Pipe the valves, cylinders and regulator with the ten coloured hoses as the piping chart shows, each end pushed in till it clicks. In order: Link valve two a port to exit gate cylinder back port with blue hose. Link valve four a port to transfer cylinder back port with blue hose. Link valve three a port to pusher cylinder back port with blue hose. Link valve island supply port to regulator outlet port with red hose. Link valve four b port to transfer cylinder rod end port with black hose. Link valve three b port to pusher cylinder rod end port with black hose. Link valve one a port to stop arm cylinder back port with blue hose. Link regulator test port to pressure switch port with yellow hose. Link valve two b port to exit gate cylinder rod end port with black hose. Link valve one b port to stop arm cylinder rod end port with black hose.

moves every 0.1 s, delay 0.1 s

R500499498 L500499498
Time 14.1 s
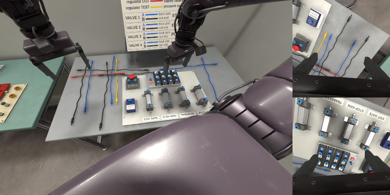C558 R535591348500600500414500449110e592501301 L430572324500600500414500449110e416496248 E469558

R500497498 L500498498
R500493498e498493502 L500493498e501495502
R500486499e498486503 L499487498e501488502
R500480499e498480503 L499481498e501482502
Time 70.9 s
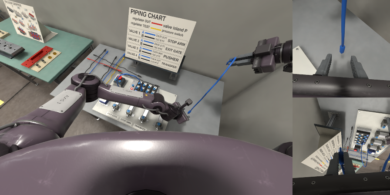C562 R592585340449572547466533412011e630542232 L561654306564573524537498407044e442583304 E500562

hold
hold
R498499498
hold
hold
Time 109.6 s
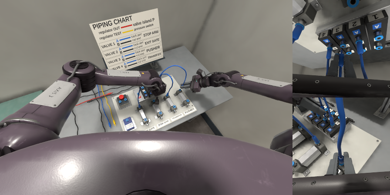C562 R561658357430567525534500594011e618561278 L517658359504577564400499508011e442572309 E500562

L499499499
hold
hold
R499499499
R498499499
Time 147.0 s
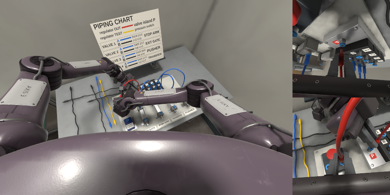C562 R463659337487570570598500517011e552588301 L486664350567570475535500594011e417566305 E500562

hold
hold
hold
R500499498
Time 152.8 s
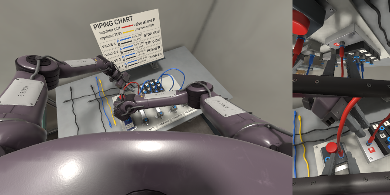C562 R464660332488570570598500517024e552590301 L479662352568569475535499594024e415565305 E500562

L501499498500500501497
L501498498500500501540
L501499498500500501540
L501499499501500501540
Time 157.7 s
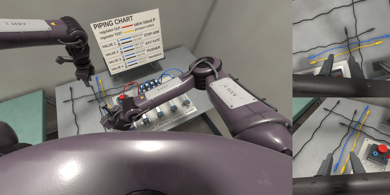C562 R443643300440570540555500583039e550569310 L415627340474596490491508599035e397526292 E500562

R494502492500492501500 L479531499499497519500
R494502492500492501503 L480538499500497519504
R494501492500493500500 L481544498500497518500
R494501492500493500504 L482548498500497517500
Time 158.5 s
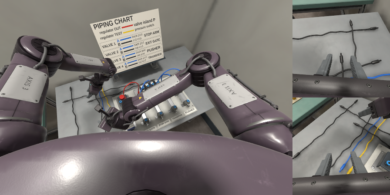C562 R437645294433570526537500593043e547565310 L398661340430570483478502598042e425557310 E500562

R499499497 L496512498500500504500
hold
hold
hold
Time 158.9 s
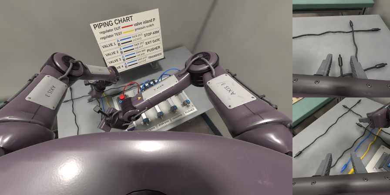C562 R436645293433570524534500594043e546565310 L395669340425564483478500597042e431567309 E500562

hold
hold
R502500500
R502500500 L501499498
hold
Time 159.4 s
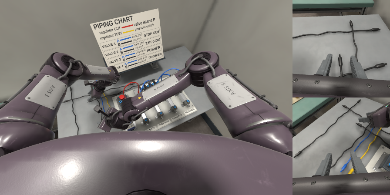C562 R437646294433570524534500594043e546565311 L395669340425564483478500597042e431566309 E500562

hold
L496510498501502498491e492513496
L492522497501504496485e484519491
L490526496501504495500e486519491
L492524498501503496500e493517491
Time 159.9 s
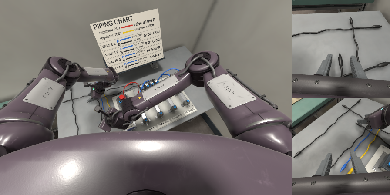C562 R436646294433570524534500594043e546565311 L393674339427566485480500598036e427570307 E500562

L496519499501502498500e499519492
L500514499501501499500e503518494
L502509499e504514495
L501506498e504511496
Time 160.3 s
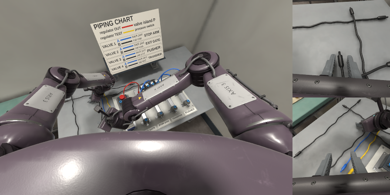C562 R437646294433570524534500594043e547565311 L391683339429569488483500599027e425577304 E500562

L500502498
hold
hold
L500501498500500500473
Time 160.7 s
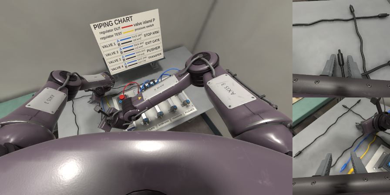C562 R436646294433570525534500594043e546565311 L391684340429569489484500599027e425579303 E500562

hold
hold
hold
hold
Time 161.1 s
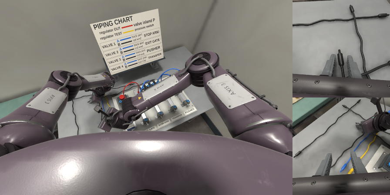C562 R436646294433570524534500594043e546565311 L391684340429569488484500599027e425580303 E500562

hold
hold
hold
hold
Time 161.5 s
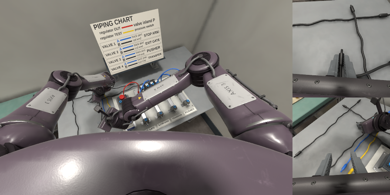C562 R436646294433570524534500594043e546565311 L391684340429569488483500599011e425580303 E500562

hold
hold
L502492500502500496500
L505482501504500491500
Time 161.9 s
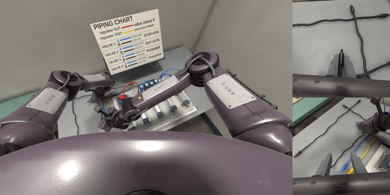C562 R436646294433570524534500594043e546565311 L391684340429570488484500599011e425580303 E500562

L507471501507501487500
L509464500508501484500
L509462499508500483500
L507463499508500483500
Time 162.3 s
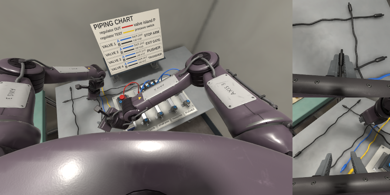C562 R437646294433570524534500594043e547565310 L395672340445584497484493598011e406563300 E500562

L506463500508501483500
L505463500508501482500
L505463499508501482500
Re500501500 L505463499508501483500e471484458
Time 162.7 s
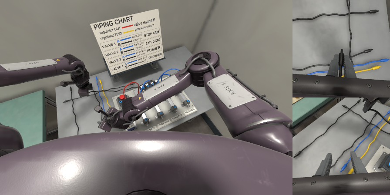C562 R437646294433570524534500594043e547565311 L397656341469595509482485597011e386550285 E500562

L505462500509501483500
L506462500508501483500
L506460499508501483500
L505459499508501483500
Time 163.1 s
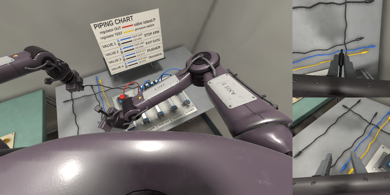C562 R437646294433570524534500594043e547565311 L399639341494597522479477595011e375545265 E500562

L505455499508501483500
L505451498508501483500
L505447497508500483500
L505444497507500484500
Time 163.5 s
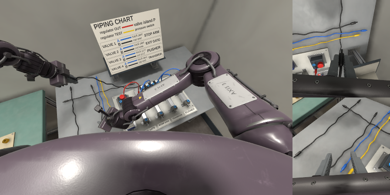C562 R437646294433570524534500594043e548565311 L400622341515593533474472592011e371547247 E500562

L505443496506501487500
L504443496505501489500
L504444495505501489500
L504444495505501490500
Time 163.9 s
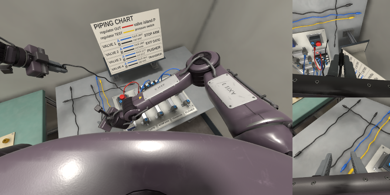C562 R437646294433570524534500594043e548565311 L402594340536583542468468589011e370549238 E500562

L503444495505500490500
R501499499 L503446495504500490500
L503457496503501492500
L503470497502501495500
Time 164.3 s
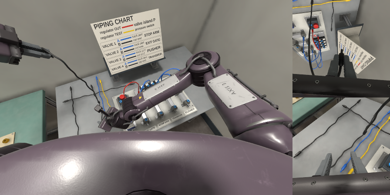C562 R437646294433570524534500594043e548565311 L403571338547574548463467587011e370549236 E500562

L503484498
L502494499501500499500
hold
hold
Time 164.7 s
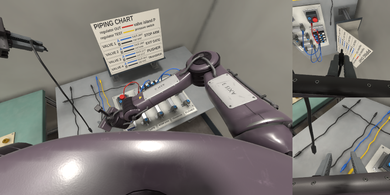C562 R437646294433570524534500594043e548565311 L403565337550571549463467587011e370548237 E500562

hold
hold
L502500499
hold
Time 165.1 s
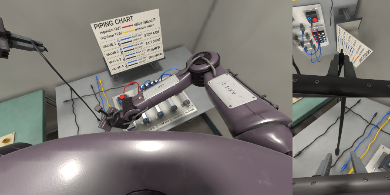C562 R437646294433570524534500594043e548565311 L403565337550571549463467587011e370548237 E500562

L502499499
hold
hold
hold
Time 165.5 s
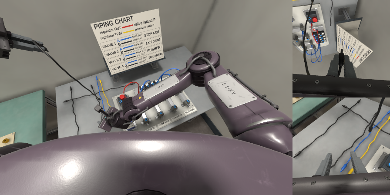C562 R437646294433570524534500594043e548565311 L403565338550571549463467587011e370548237 E500562

hold
hold
hold
hold
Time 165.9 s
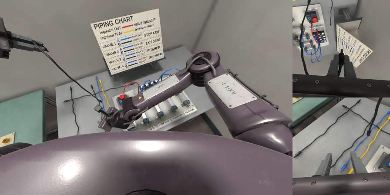C562 R437646294433570524534500594043e548565311 L403565338550571549463467587011e370548237 E500562

hold
hold
hold
hold
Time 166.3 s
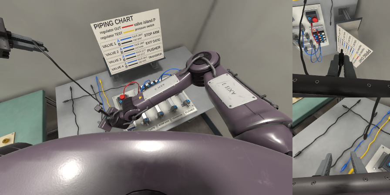C562 R437646294433570524534500594043e548565311 L403565338550571549463467587011e370548237 E500562

hold
hold
hold
hold
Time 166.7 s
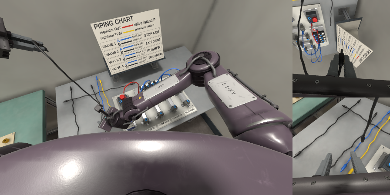C562 R437646294433570524534500594043e548565311 L403565338550571549463467587011e370548237 E500562

hold
hold
hold
hold
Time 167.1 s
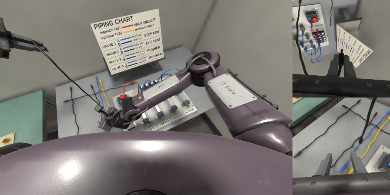C562 R437646294433570524534500594043e548565311 L403565338550571549463467587011e370548237 E500562

hold
hold
hold
hold
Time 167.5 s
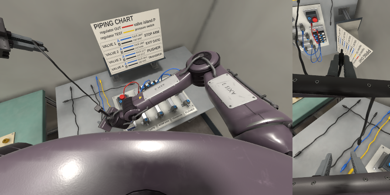C562 R437646294433570524534500594043e548565311 L403565338550571549463467587011e370548237 E500562

hold
hold
hold
hold
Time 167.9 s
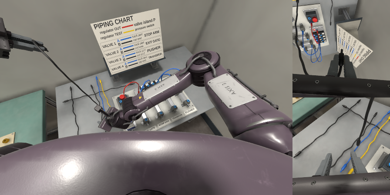C562 R437646294433570524534500594043e548565311 L403565338550571549463467587011e370548237 E500562

hold
hold
hold
hold
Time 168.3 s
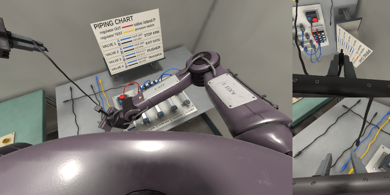C562 R437646294433570524534500594043e548565311 L403565338550571549463467587011e370548237 E500562

hold
hold
hold
hold
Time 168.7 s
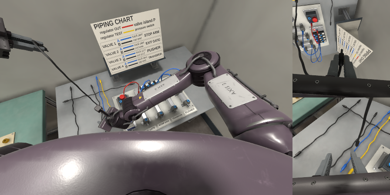C562 R437646294433570524534500594043e548565311 L403565338550571549463467587011e370548237 E500562

hold
hold
hold
hold
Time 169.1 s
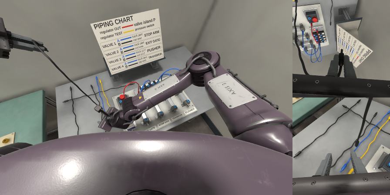C562 R437646294433570524534500594043e548565311 L403565338550571549463467587011e370548237 E500562

hold
hold
hold
hold
hold
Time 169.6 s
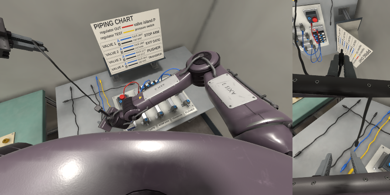C562 R437646294433570524534500594043e548565311 L403565338550571549463467587011e370548237 E500562

hold
hold
hold
hold
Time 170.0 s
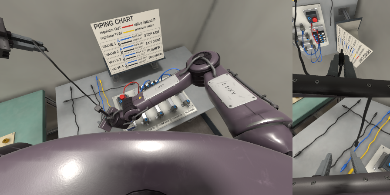C562 R437646294433570524534500594043e548565311 L403565338550571549463467587011e370548237 E500562

hold
hold
hold
hold
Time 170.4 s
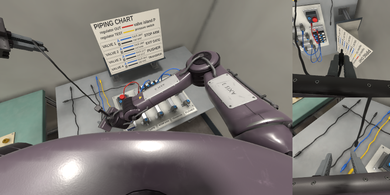C562 R437646294433570524534500594043e548565311 L403565338550571549463467587011e370548237 E500562

hold
hold
hold
hold
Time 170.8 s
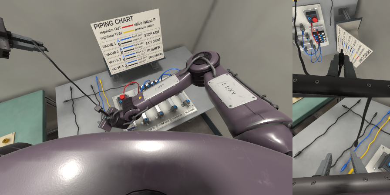C562 R437646294433570524534500594043e548565311 L403565338550571549463467587011e370548237 E500562

hold
hold
hold
hold
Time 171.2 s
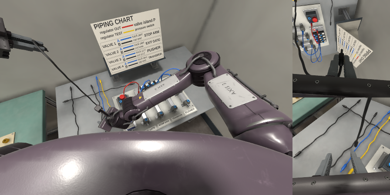C562 R437646294433570524534500594043e548565311 L403565338550571549463467587011e370548237 E500562

hold
hold
hold
hold
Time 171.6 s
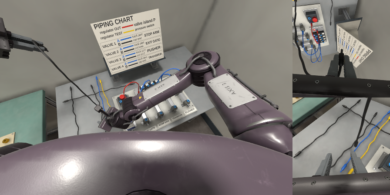C562 R437646294433570524534500594043e548565311 L403565338550571549463467587011e370548237 E500562

hold
hold
R500505505
R498512511
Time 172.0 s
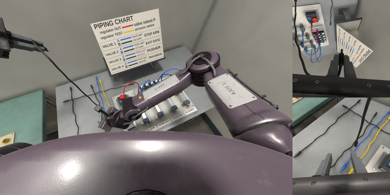C562 R437646294433570524534500594043e548565311 L403565338550571549463467587011e370548237 E500562

R496520518500499499500
R494525523500499498500
R494527525500500498500
R494525523499500499500
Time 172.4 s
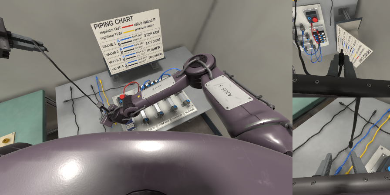C562 R435654302434571524534500594043e545568310 L403565338550571549463467587011e370548237 E500562

R496519517499500499500
R498512511500500499500e496509496 L502499498
R500505505e499508497
hold
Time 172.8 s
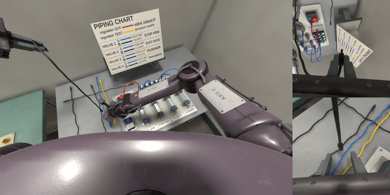C562 R432663310435572523534500594043e542572308 L403565337550571549463467587011e370548236 E500562

hold
hold
hold
hold
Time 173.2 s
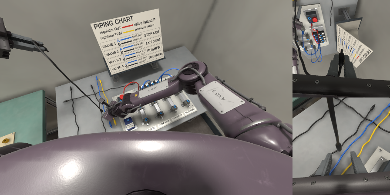C562 R432663311435572523534500594043e542573308 L403565337550571549463466587011e370548236 E500562

hold
R501499498
hold
hold
hold
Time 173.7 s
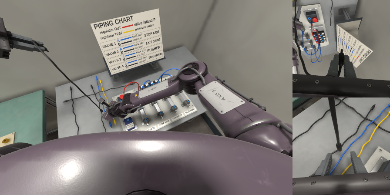C562 R432663311435572523534500594043e542573308 L403565337550571549463467587011e370548236 E500562

hold
hold
hold
hold
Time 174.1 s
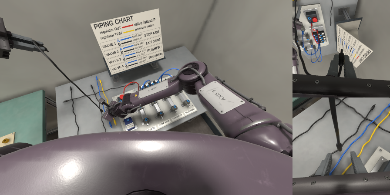C562 R432663311435572523534500594043e542573308 L403565337550571549463467587011e370548236 E500562

hold
hold
hold
hold
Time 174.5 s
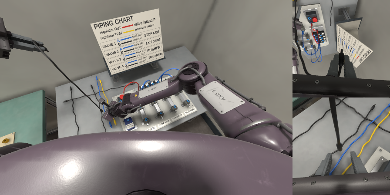C562 R432663311435572523534500594043e542573308 L403565337550571549463467587011e370548236 E500562

hold
hold
hold
hold
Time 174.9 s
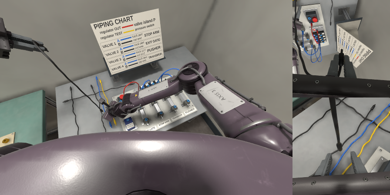C562 R432663311435572523534500594043e542573308 L403565337550571549463467587011e370548236 E500562

hold
hold
hold
hold
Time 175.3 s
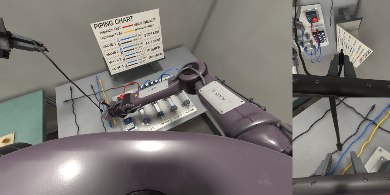C562 R432663311435572523534500594043e542573308 L403565337550571549463467587011e370548236 E500562

hold
hold
hold
hold
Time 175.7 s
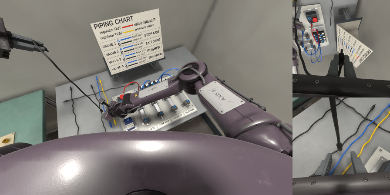C562 R432663311435572523534500594043e542573308 L403565337550571549463467587011e370548236 E500562

hold
hold
hold
hold
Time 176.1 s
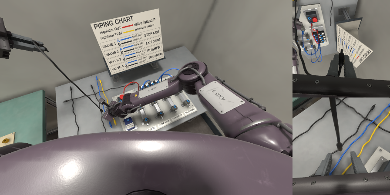C562 R432663311435572523534500594043e542573308 L403565337550571549463467587011e370548236 E500562

hold
hold
R493499501500500500494
R485498503500500500489e489508494
